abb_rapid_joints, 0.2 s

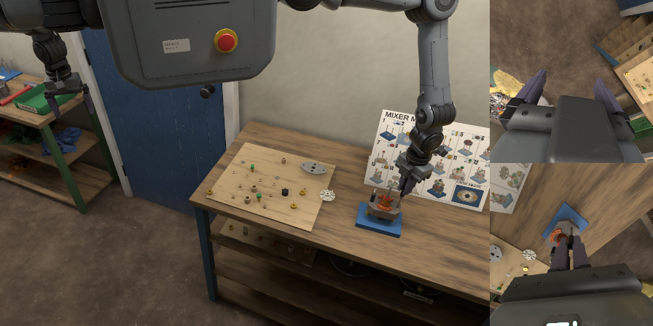R joints -8 85 -105 84 22 1 -14, -82 -620 182, 0 0 -100, -96 -27 0, 12. L joints 77 80 -100 124 -71 -15 131, 318 388 385, 0 0 -100, 0 -100 0, 94. Torso joints 767. Base. Camera -754 51 995, 74 -16 -66, -22 -98 -1
T_ROB_R: MoveAbsJ [-7.7,84.8,-104.7,83.5,22.4,0.9,-13.9], vmax, fine, tool0;
T_ROB_R: g_MoveTo 12.5;
T_ROB_L: MoveAbsJ [76.6,80.2,-100.2,123.7,-71.4,-14.7,131.3], vmax, fine, tool0;
T_ROB_L: g_MoveTo 94.0;
Set_torso [767.2];
Set_base [0.0,0.0,0.0];

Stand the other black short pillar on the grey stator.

T_ROB_R: MoveAbsJ [-7.9,81.4,-104.3,79.5,22.1,1.2,-12.9], vmax, fine, tool0;
T_ROB_R: g_MoveTo 8.9;
